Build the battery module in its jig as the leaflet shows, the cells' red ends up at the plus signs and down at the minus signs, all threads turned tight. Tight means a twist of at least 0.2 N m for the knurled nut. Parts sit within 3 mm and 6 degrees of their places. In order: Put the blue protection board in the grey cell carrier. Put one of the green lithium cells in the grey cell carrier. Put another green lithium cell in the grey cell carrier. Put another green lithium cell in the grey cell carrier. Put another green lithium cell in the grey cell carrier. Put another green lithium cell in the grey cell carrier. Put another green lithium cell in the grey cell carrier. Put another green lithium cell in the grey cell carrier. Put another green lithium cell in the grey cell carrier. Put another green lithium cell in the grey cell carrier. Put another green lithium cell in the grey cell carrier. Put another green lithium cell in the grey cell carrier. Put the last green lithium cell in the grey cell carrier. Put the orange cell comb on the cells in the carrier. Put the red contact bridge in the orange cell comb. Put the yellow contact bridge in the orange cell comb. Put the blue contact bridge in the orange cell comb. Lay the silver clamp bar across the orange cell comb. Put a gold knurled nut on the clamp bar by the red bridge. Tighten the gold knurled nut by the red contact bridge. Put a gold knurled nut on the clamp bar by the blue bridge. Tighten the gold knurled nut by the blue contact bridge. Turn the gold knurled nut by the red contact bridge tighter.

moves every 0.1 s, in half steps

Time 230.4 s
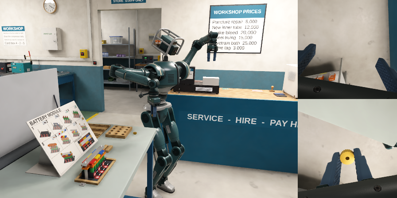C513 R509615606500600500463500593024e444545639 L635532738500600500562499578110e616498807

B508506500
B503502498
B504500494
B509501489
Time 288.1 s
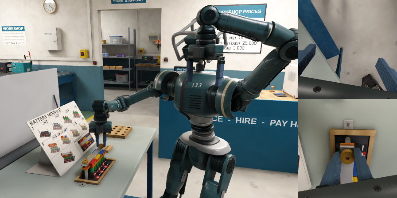C513 R439631522500600500600500503024e457591593 L549532441500600499564499423110e621498445

hold
R500500500500498500510
R500500500500498500509
hold
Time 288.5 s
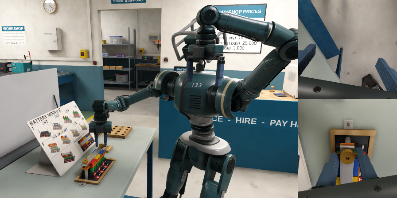C513 R439631522499600500600501504033e457591593 L549532441500600499564499423110e620498445

hold
R500500500500494500500
R500500500500454500500
R500500500500412500500
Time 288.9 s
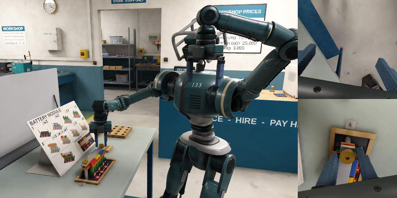C513 R439631522500600500596500527033e457590593 L549532441500600499564499423110e620498445

R500500500502392501500
R500500500502388501500
R500500500502388501500
R500500500499388502500
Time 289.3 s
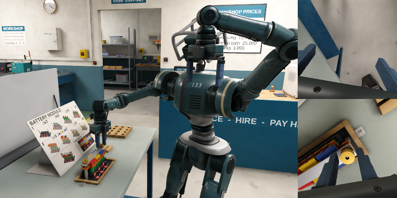C513 R439631522500600501546500589033e456587594 L549532441500600499564499423110e620498445

R500500500500388500500
R500498500500386500500
R500500500501388503500
R500500500501390503500
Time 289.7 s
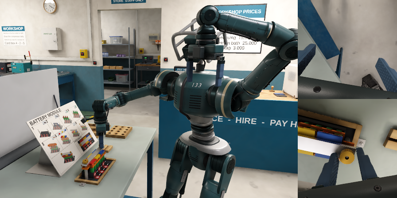C513 R439631522499600500465499594033e455584595 L549532441500600499564499423110e620498445

R500500500500388500500
R500500500500386500500
R500500500501388503500
R500500500502388501500
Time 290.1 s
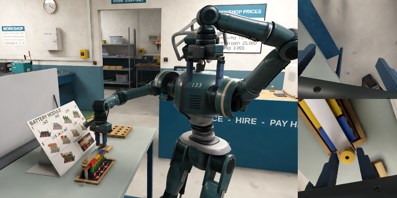C513 R439631522499600500407499536033e454582595 L549532441500600499564499423110e620498445

R500500500500388500500
R500500500500388500500
R500500500502388501500
R500498500501388503500
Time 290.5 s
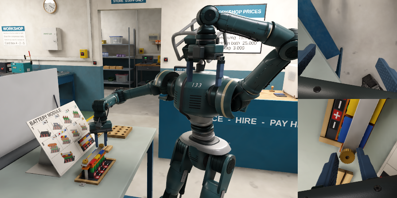C513 R439631522500600501410500456033e453580595 L549532441500600499564499423110e620498445

R501500498500388500500
R500500500500388500500
R500500500500388500500
R500500500502388501500
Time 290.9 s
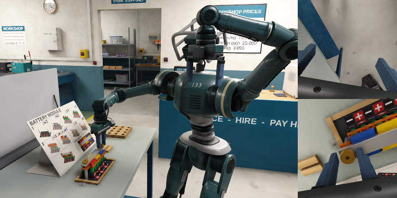C513 R439631522500600500472500404033e453578596 L549532441500600499564499423110e620498445

R500500500501388503500
R500500500499388502500
R500500500500388500500
R500500500502388501500
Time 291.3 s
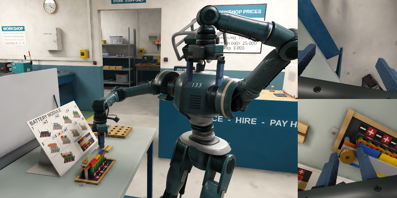C513 R439631522500600500552500415033e452576596 L549532441500600499564499423110e620498445

R500500500502388501500
R500500500502394501467
R500500500500432500500
hold
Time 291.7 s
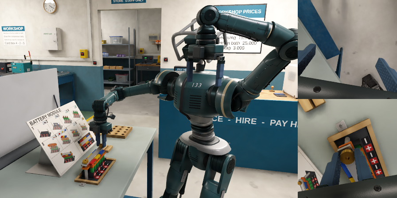C513 R439631522500600500592500460024e452575596 L549532441500600499564499423110e620498445

hold
R500500500500508500500
R500500500500550500500
R500500500500596500500
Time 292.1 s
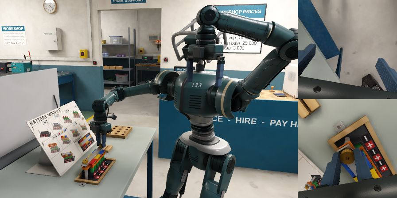C513 R439631522500600500579500439024e452575596 L549532441500600499564499423110e620498445

R500500500498616499500
R500500500498620499500
R500500500498620499500
R500500500498620499500
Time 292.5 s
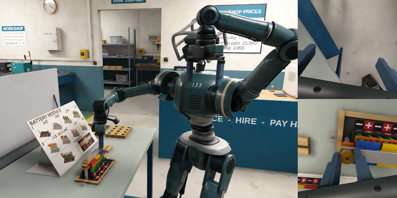C513 R439631522499600501502501400024e452577596 L549532441500600499564499423110e620498445

R500500500498622499500
R500500500498622499500
R500500500496622499500
R499500502498620499500e501502503
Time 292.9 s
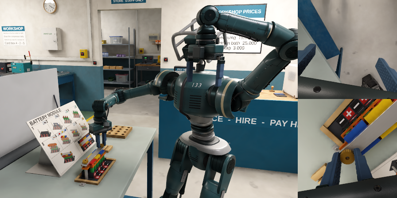C513 R439631522500600500423500436024e453579595 L549532441500600499564499423110e620498445

R499500502498620499500
R499500502498622499500
R499500502500622500500
R499500502501622498500
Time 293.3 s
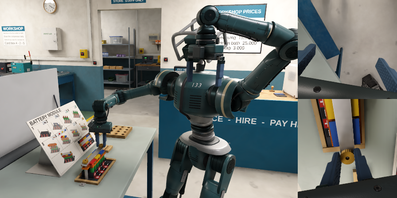C513 R439631522500600500402499520024e453581595 L549532441500600499564499423110e621498445

R501500503499620497500
R501500503499620497500
R501500503501620498500
R502500501501622498500
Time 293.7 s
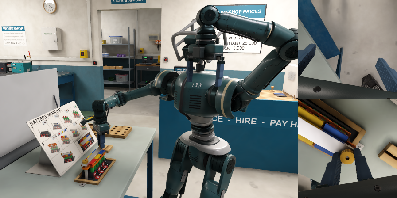C513 R439631522500600500454500589024e454583595 L549532441500600499564499423110e620498445

R502500501499622497500
R502500501498620499500
R502500501498620499500
R502500501498622499500
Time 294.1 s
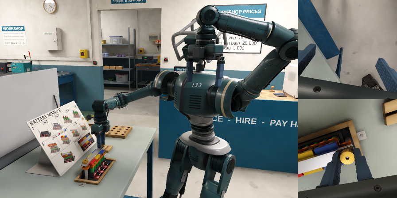C513 R439631522500600500541500591024e455586594 L549532441500600499564499423110e620498445

R502500501499622497500
R500500500498620499500
R500500500498620499500
R500500500498614499500
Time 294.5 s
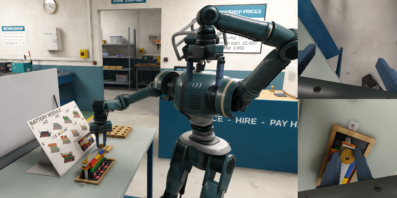C513 R439631522500600500597500526024e457590594 L549532441500600499564499423110e621498445

R500500500498572499500
R500500500500528500500
hold
hold
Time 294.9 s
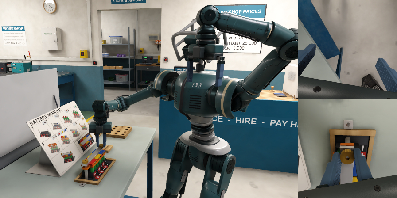C513 R439631522499600500600501504024e457591593 L549532441500600499564499423110e620498445

R500500500500500500510
R500500500500500500509
hold
hold
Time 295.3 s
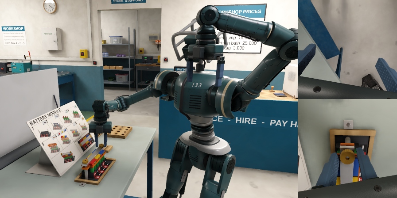C513 R439631522499600500600501504033e457591593 L549532441500600499564499423110e620498445

R500500500500490500500
R500500500500450500500
R500500500502406501500
R500500500502384501500
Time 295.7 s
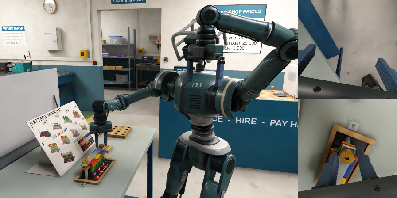C513 R439631522500600500587500549033e457590594 L549532441500600499564499423110e620498445

R500500500502380501500
R500500500500380500500
R500498500500378500500
R500500500499378502500
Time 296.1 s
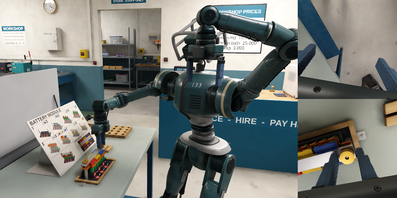C513 R439631522500600500516500599033e455586594 L549532441500600499564499423110e620498445

R500500500499380502500
R500500500502380501500
R500500500502378501500
R500500500502380501500
